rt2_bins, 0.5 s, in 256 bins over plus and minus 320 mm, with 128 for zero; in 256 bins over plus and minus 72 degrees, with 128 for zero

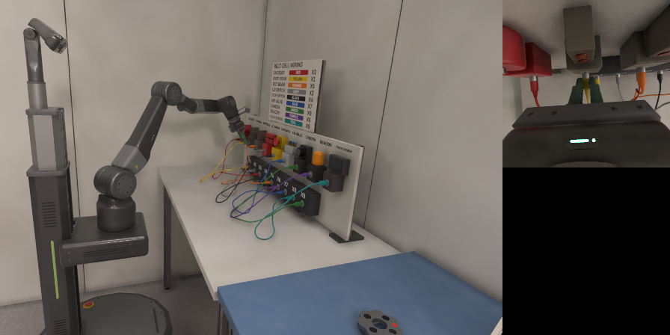R 714 308 1030, 49 -1 -87, -1 -100 0, 12. Base. Camera 71 -1287 1328, 39 89 -25, 92 -38 7

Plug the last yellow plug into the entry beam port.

0 127 128 128 128 128 128 255 128 128 128
